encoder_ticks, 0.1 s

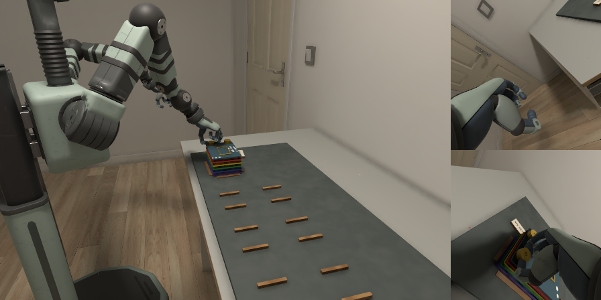R joints 146 -3 33 122 44 1 42, 475 -123 80, 1 0 -100, 90 -44 0, 11, tips 11 23 90, 15 55 92, 5 37 52, -8 37 47. L joints 148 56 37 117 49 0 -44, 501 279 136, 0 0 -100, -99 17 -1, 15, tips 14 -20 91, 14 -59 92, 5 -36 62, -8 -34 55. Torso joints 629. Base. Camera -69 -931 469, 55 74 -39, 79 -61 -2
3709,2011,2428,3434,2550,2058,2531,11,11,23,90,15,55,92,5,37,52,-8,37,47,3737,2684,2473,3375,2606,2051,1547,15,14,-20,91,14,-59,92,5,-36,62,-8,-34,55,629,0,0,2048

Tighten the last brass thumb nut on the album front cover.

3698,1978,2440,3403,2591,1994,2620,0,18,39,83,18,39,83,5,38,53,-8,37,46,3738,2684,2473,3375,2606,2051,1547,15,14,-20,91,14,-59,92,5,-36,62,-8,-34,55,629,0,0,2048
